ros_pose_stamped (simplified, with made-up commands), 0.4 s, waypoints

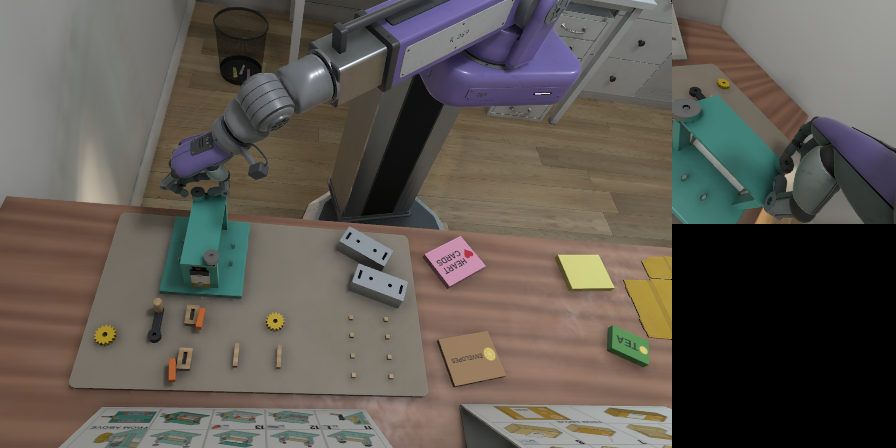R 272 -612 111, -1 2 -100, -7 -100 -1, 12, tips 17 24 104, 17 70 105, 7 33 73, -8 29 67, -17 31 59. Base. Camera 785 -605 766, -53 28 -81, 23 96 18
pose: {position: {x: 0.2717, y: -0.6122, z: 0.1113}, orientation: {x: -0.999, y: 0.037, z: 0.005, w: 0.008}}
gripper: {position: 0.0122}
thumb: {thumb_x: 0.0166, thumb_y: 0.0241, thumb_z: 0.1040}
index: {index_x: 0.0172, index_y: 0.0698, index_z: 0.1053}
middle: {middle_x: 0.0069, middle_y: 0.0327, middle_z: 0.0726}
ring: {ring_x: -0.0077, ring_y: 0.0286, ring_z: 0.0671}
little: {little_x: -0.0172, little_y: 0.0312, little_z: 0.0586}
base: {forward: 0.0000, left: 0.0000, turn_left: 0.000}

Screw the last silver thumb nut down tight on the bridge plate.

pose: {position: {x: 0.2708, y: -0.6137, z: 0.1119}, orientation: {x: -0.924, y: -0.382, z: 0.001, w: 0.003}}
thumb: {thumb_x: 0.0165, thumb_y: 0.0241, thumb_z: 0.1042}
index: {index_x: 0.0169, index_y: 0.0697, index_z: 0.1051}
middle: {middle_x: 0.0068, middle_y: 0.0346, middle_z: 0.0831}
ring: {ring_x: -0.0084, ring_y: 0.0304, ring_z: 0.0739}
little: {little_x: -0.0179, little_y: 0.0322, little_z: 0.0669}
base: {forward: 0.0006, left: -0.0002, turn_left: 0.000}
